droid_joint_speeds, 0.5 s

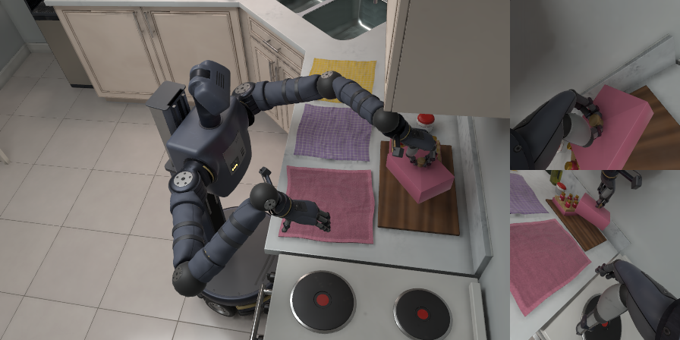R joints 95 60 -56 113 -85 90 -160, 470 -221 1082, 0 0 -100, 82 58 0, 96, tips 15 -12 123, 21 106 124, 4 106 125, -13 107 122, -28 104 102. L joints 110 11 -89 53 64 -89 61, 720 114 1091, 7 7 -99, -92 -39 -9, 8, tips 14 -35 123, 24 -60 124, 5 -57 124, -10 -43 56, -22 -42 51. Torso joints 573. Base. Camera 752 -866 2196, -35 54 -77, 90 42 -11

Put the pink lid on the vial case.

[0.00, 0.00, 0.00, 0.00, 0.00, 0.00, 0.00, 0.00, 0.000, 0.000, 0.000, 0.000, 0.000, 0.000, 0.000, 0.000, 0.000, 0.000, 0.000, 0.000, 0.000, 0.000, 0.000, 0.03, -0.05, -0.06, -0.08, -0.04, -0.22, 0.29, 1.00, 0.000, 0.000, 0.000, 0.000, 0.000, 0.000, 0.000, 0.000, 0.000, 0.000, 0.000, 0.000, 0.000, 0.000, 0.000, 0.000, 0.000, 0.000, 0.000]
